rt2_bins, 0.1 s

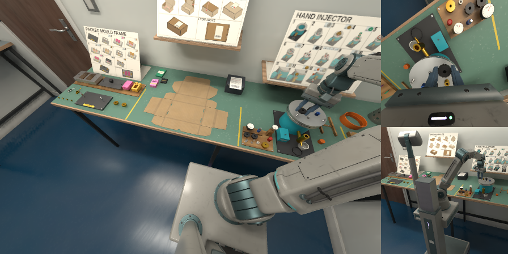R 506 -250 163, 0 1 -100, 40 91 1, 31. Base. Camera -10 168 634, 51 14 -85, 26 -97 0

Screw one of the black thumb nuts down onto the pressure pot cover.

0 128 128 126 128 128 128 204 128 128 128
